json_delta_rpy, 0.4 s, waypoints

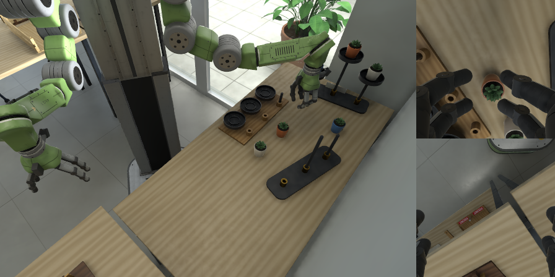R 387 -246 241, 0 0 -100, 0 100 0, 126, tips 18 -74 147, 18 74 147, -18 74 147, -18 -74 147. L 199 640 169, 1 0 -100, 100 8 1, 29, tips 18 22 146, 18 -22 147, -18 -22 147, -18 22 146. Base. Camera 879 108 930, -60 13 -79, 23 97 -2

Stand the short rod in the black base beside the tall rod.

{"right": {"position": {"x": -0.4, "y": -0.3, "z": 0.1}, "rotation": {"roll": 0.1, "pitch": -0.1, "yaw": 0.0}}, "left": {"position": {"x": -136.9, "y": -21.3, "z": -50.4}, "rotation": {"roll": -0.2, "pitch": 0.4, "yaw": 0.0}, "thumb": {"thumb_x": 0.0, "thumb_y": 0.0, "thumb_z": 0.1}, "index": {"index_x": 0.0, "index_y": -0.4, "index_z": 0.0}, "middle": {"middle_x": 0.0, "middle_y": 0.1, "middle_z": 0.0}, "ring": {"ring_x": 0.0, "ring_y": -0.1, "ring_z": 0.0}}}
